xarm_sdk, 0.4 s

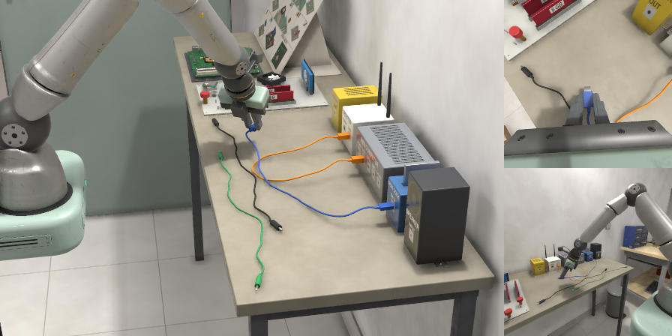R 541 261 63, 26 41 -87, 83 -55 0, 16. Base. Camera 269 -1555 893, 13 88 -46, 99 -15 -2
arm.set_servo_cartesian([540.5, 261.2, 62.8, -179.7, -29.1, 56.4])
arm.set_gripper_position(121)
base.move(0.0, 0.0, 0.0)

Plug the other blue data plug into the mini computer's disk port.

arm.set_servo_cartesian([544.4, 255.0, 78.6, -179.8, -29.1, 53.1])
arm.set_gripper_position(0)
